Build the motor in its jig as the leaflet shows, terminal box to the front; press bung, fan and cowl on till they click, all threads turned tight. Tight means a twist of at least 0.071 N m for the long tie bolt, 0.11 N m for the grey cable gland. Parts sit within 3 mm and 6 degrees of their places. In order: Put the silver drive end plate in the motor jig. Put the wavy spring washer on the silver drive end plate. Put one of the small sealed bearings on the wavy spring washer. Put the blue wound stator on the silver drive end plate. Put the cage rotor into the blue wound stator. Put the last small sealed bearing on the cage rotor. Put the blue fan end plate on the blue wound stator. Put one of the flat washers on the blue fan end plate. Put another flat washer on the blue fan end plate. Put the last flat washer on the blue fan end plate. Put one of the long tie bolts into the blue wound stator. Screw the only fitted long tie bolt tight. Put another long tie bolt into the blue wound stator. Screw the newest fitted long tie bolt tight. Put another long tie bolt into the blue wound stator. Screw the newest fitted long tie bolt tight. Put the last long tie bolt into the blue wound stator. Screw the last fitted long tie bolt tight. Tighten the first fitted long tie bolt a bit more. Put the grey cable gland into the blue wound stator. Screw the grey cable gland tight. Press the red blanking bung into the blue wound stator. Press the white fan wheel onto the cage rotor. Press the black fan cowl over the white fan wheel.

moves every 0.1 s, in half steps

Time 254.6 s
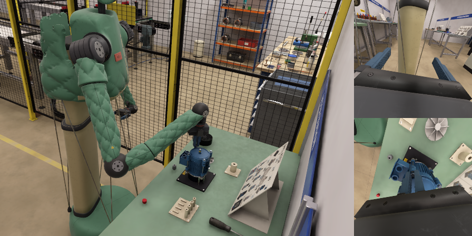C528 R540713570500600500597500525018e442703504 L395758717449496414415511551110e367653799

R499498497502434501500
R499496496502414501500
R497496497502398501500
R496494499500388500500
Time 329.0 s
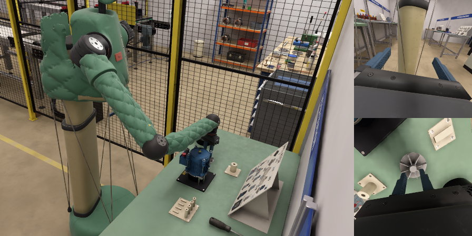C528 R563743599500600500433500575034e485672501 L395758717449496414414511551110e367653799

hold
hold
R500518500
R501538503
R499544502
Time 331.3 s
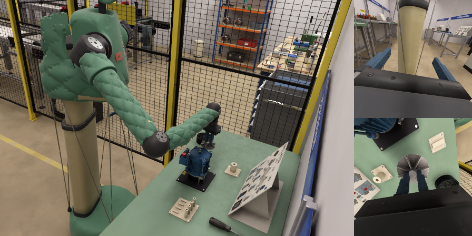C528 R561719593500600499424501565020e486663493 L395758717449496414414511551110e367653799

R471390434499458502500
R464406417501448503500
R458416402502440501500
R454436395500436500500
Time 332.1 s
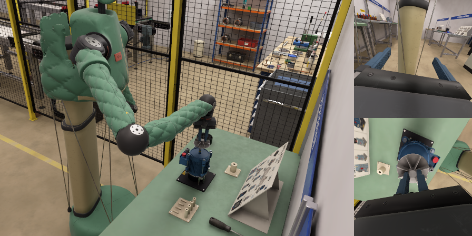C528 R545696557501600500401501489020e467637460 L395758717449497414414511551110e367653799

R486524470500480500500
R494520487
R497506495
hold
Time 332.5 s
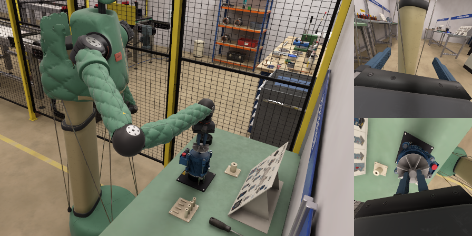C528 R545700554500600500401500484020e463637458 L395758717449496414415511551110e368653799

hold
R496506499
R496516499
R496522499
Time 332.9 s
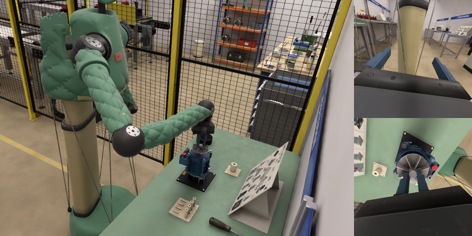C528 R544702554500600500401500484020e463638458 L395758717449496414415511551110e368653799

R498520499
R498520499
R498518499
R498512499
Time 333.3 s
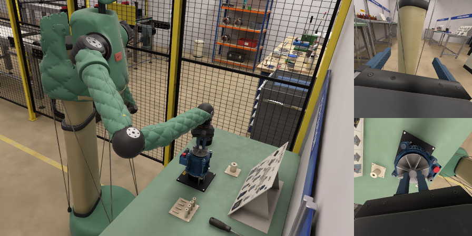C528 R544707555500600500401500484020e463640459 L395758717449496414415511551110e367653799

hold
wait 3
R498504499
R498510499
R497514497
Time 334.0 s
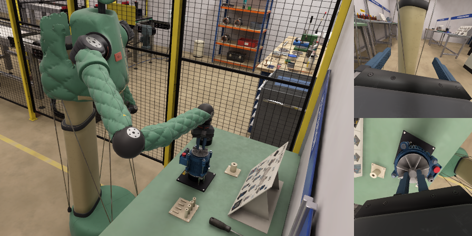C528 R544707555500600499401500484020e463640459 L395758717449496414415511551110e368653799

R497518497
R497520497502500501500
R497518497
R497512497
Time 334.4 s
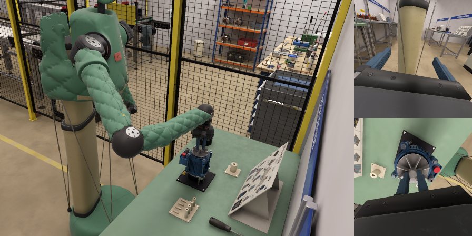C528 R545707555500600500401500484020e463640459 L395758717449496414415511551110e368653799

R496506499
R496502499
R496498499
hold
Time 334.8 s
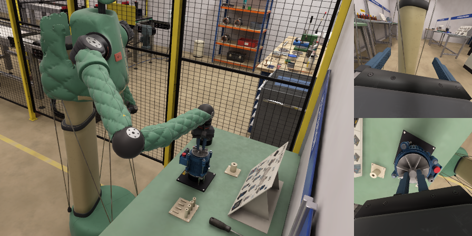C528 R545707554500600500401500484020e463640459 L395758717449496414414511551110e368653799

hold
R496498499500498500512
hold
hold
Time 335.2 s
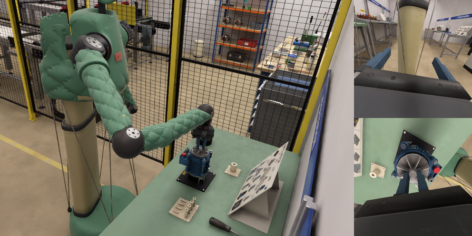C528 R544707555500600500401500483028e463640459 L395758717449496414415511551110e367653799

hold
hold
hold
hold
R499472504
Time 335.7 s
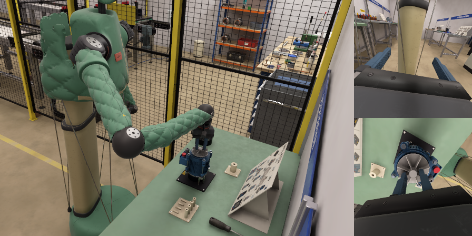C528 R544707555500600500401500483032e463640459 L395758717449496414415511551110e367653799

R499452515500498500517
R506458554500496500500
R513482595500494500533
R518512619500494500500
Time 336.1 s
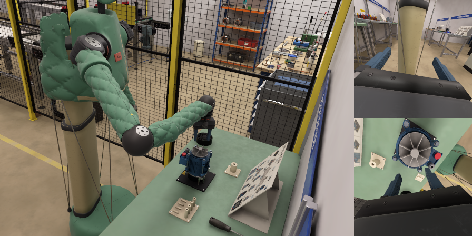C528 R547700569500600500402500480065e471640465 L395758717449497414414511551110e367653799

R519536622500494500520
R517548623500492500500
R516548619501492498516
R514548618501492498500
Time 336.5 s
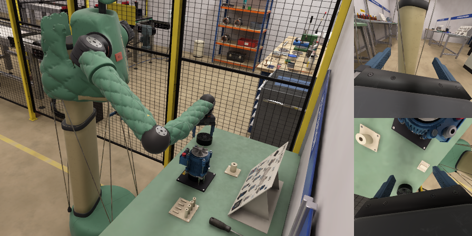C528 R551711594500600500403500475098e486650483 L396758717449496414415511551110e367653799

R514548618501494498512
R516548619501494498500
R517550617501492498500
R519550617501492498500
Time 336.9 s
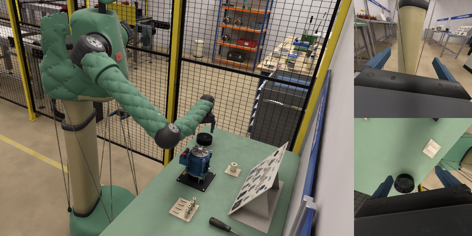C528 R555722620500600500405500470110e497658504 L395758717449496414415511551110e367653799

R518550619500494500500
R516550619500494500500
R515550614501492498500
R513546597e519528603
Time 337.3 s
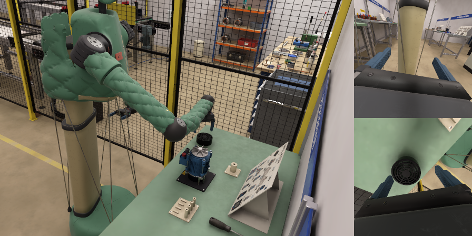C528 R559733645500600499406499466110e506664528 L395758717449496414415511551110e367653799

R511540583503496499500e512526592
R508532559503496499500e509518570
R505524537501496498500e507512551
R501512515
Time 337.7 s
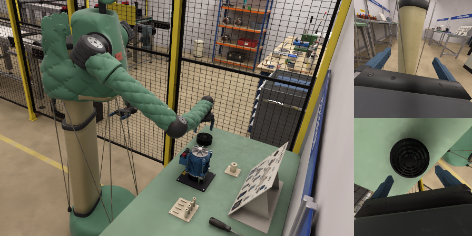C528 R560740657500600499407500463110e507668542 L395758717449496414415511551110e367653799

R499502504
hold
hold
R500522500
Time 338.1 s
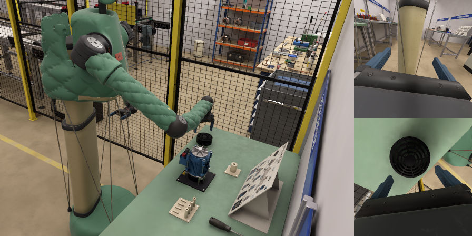C528 R561741657500600500407500463110e507669543 L395758717449496414414511551110e367653799

R502546501
R500558500
R501550498
R501532490
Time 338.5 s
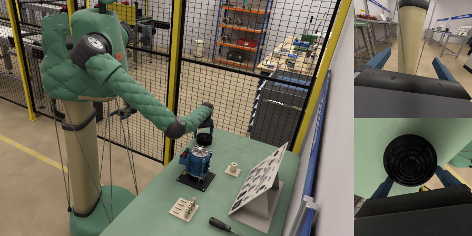C528 R561752657500600500407500463110e506672546 L395758717449496414414511551110e367653799

R504512482
R505500478
R506498477
R507496477
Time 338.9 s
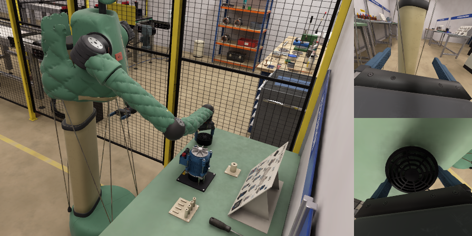C528 R563753653500600500407500463110e505672543 L395758717449496414415511551110e367653799

R507496479
R502496486
R500498494500500500460
R499498497500500500460
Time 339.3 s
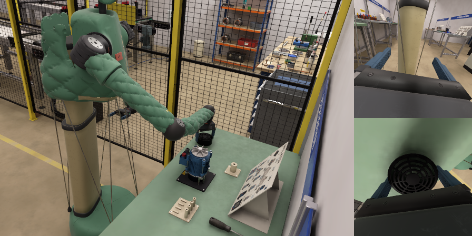C528 R564753650500600500407500463108e505672541 L395758717449496414414511551110e367653799

R498498499500500500460
R498498499500500500490
R498498499500498500490
R497498497500498500490
R497498497500500500500
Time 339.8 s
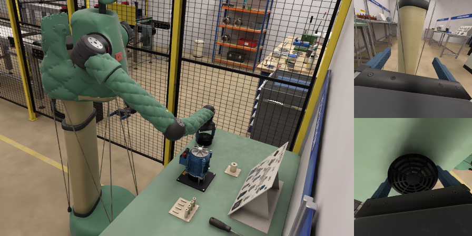C528 R564753650500600500407500462108e505671541 L395758717449496414415511551110e367653799

hold
R498498499
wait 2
R496472492
R495444484
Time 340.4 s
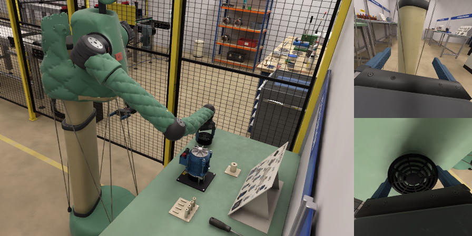C528 R564750650500600500407500463108e505671540 L395758717449496414415511551110e367653799

R491416457e503474453
R485404430
R480404407
R477412396500502500500
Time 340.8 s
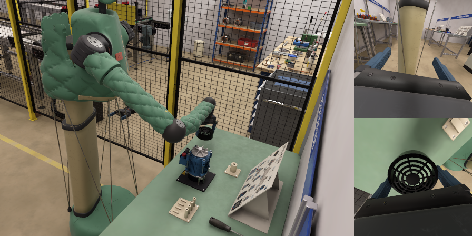C528 R560731634501600500407501463108e504664525 L395758717449496414414511551110e367653799

R478420388
R476424387
R474428384499502502500
R476430381
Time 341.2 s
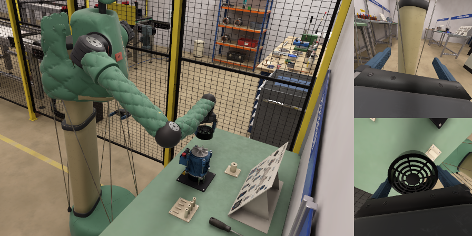C528 R556716611501600500407501464108e498655501 L395758717449496414414511551110e367653799

R476432381e451462404
R472436378
R473438376499502502500
R473442376
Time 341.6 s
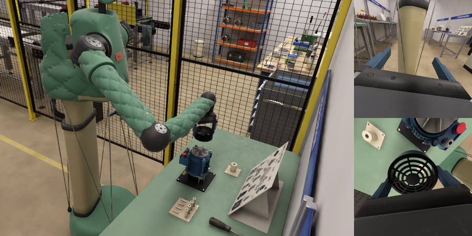C528 R551703585501600500406500465108e486646480 L395758717449497414414511551110e367653799

R475446376
R474454378
R476472387500502500500
R480490401
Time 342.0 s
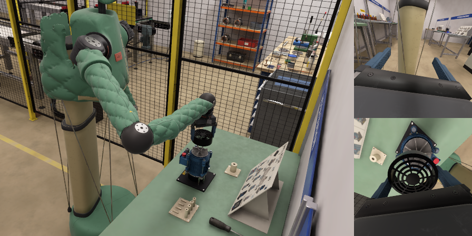C528 R546696561501600500406501466108e470637463 L395758717449497414414511551110e367653799

R484514434
R491526463
R495520488
hold
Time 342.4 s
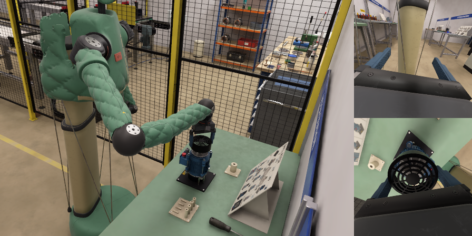C528 R544700554500600500406500466108e463636458 L395758717449496414414511551110e367653799

hold
hold
R496506499500502500500
R498516499500504500500
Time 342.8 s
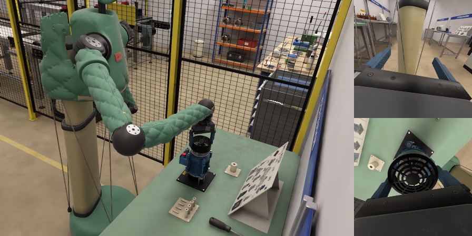C528 R544701554500600500406500467108e463636458 L395758717449496414415511551110e368653799

R498522499
R499522497
R499524497
R498522499
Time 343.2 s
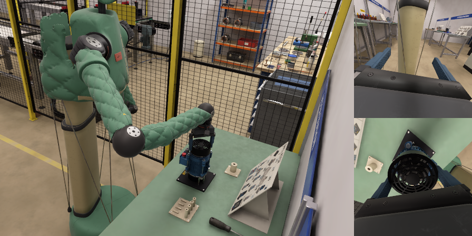C528 R544707554500600500405500468108e463638459 L395758717449496414415511551110e367653799

R496520499
R496518499
hold
R498502499
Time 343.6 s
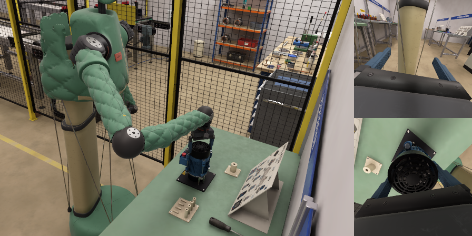C528 R544710554500600500405500468108e463640459 L395758717449496414415511551110e367653799

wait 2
R499504497
R499510497
R499514497
R499518497
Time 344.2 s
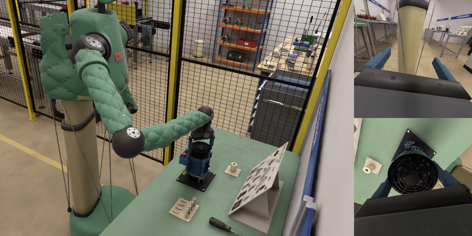C528 R544710554500600500405500467108e463640459 L395758717449496414415511551110e368653799

R499520497
R499518497
R497512497
R497508497
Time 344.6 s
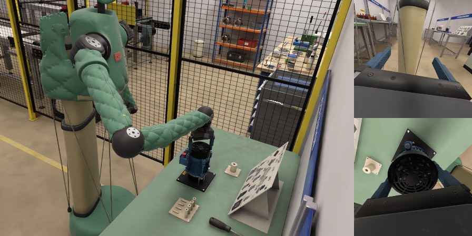C528 R544710554500600500405500467108e463640460 L395758717449496414415511551110e368653799

R497502497
R497498497
hold
hold
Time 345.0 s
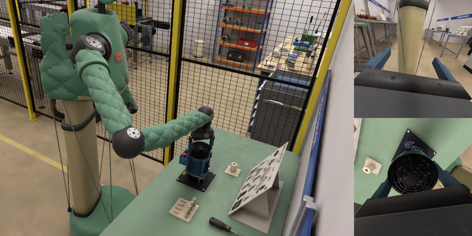C528 R544710554500600500405500467108e463640459 L395758717449496414414511551110e367653799

R498498499500500500510
hold
hold
hold
R494498504
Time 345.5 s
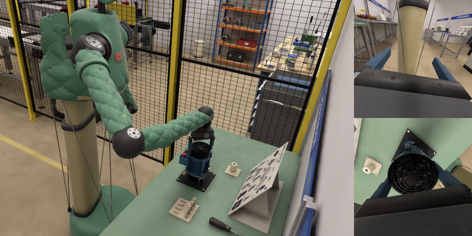C528 R545710554500600500405500468110e463640459 L395758717449496414415511551110e367653799

R492498510
R490498518
R490496524
R491498522
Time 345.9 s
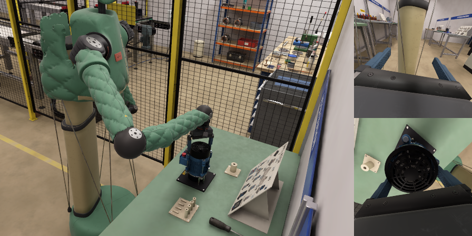C528 R543710558500600500405500467110e464641461 L395758717449496414415511551110e367653799

R491494516
R493472508
R493444502
R475420492
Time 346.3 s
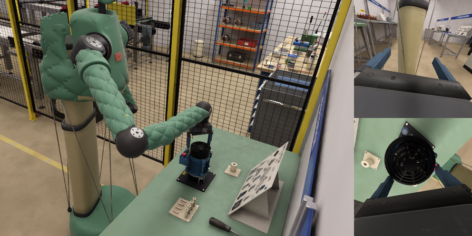C528 R542705561500600499405500468110e465640461 L395758717449496414415511551110e367653799

R448408485
R419412478
R399426474
R399440474e439460455
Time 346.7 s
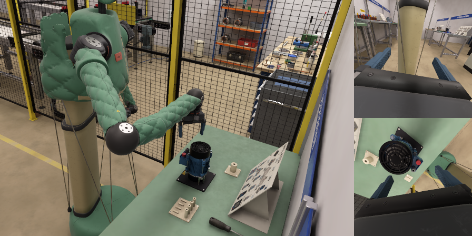C528 R527687557501600500405501467110e456632453 L395758717449496414415511551110e367653799

R407454474e443464463
R432476482e456476473
R454494487
R475500494
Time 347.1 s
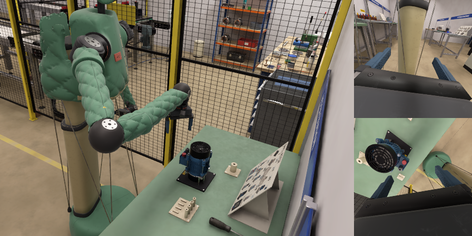C528 R512681553501600500405501467110e446626446 L395758717449497414414511551110e367653799

R490500497
hold
hold
hold
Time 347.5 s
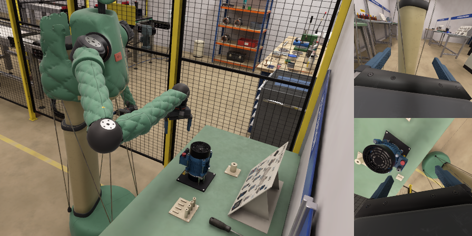C528 R512682553500600500405500468110e445626446 L395758717449496414415511551110e368653799

hold
hold
hold
hold
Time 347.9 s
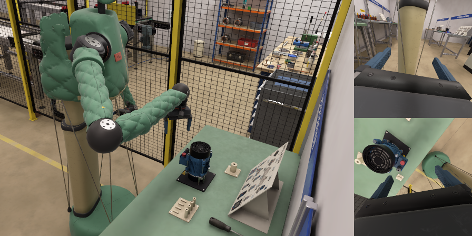C528 R511681553500600500405500467110e445626446 L395758717449496414415511551110e368653799

hold
hold
hold
hold
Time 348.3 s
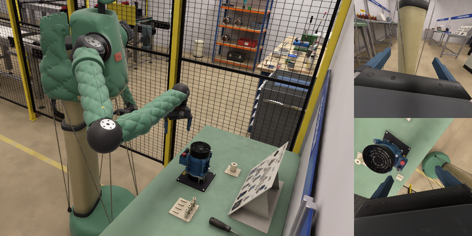C528 R512682553500600500405500467110e445626446 L395758717449496414415511551110e368653799

done
